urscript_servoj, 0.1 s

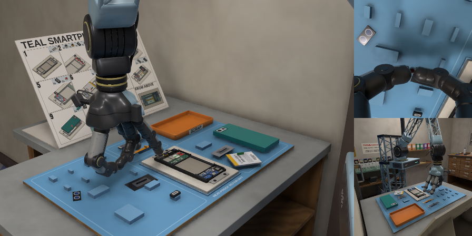R joints 0 36 -26 117 29 33 55, 598 -203 909, 1 0 -100, -19 -98 -1, 2, tips 0 -15 158, 30 111 168, 0 11 160, -30 114 166. Torso joints 527. Camera 226 430 1308, 33 -87 -37, -94 -35 0
servoj([-0.0057, 0.6197, -0.4554, 2.0491, 0.5040, 0.5750, 0.9523])
rq_move(251)
set_thumb([0.000, -0.015, 0.158])
set_index([0.030, 0.111, 0.168])
set_middle([0.000, 0.011, 0.160])
set_ring([-0.030, 0.114, 0.166])
set_torso([0.527])

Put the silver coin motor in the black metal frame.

servoj([0.0800, 0.5717, -0.4393, 2.1286, 0.4724, 0.5359, 0.8087])
rq_move(255)
set_thumb([0.000, -0.012, 0.157])
set_index([0.030, 0.117, 0.163])
set_middle([0.000, 0.008, 0.158])
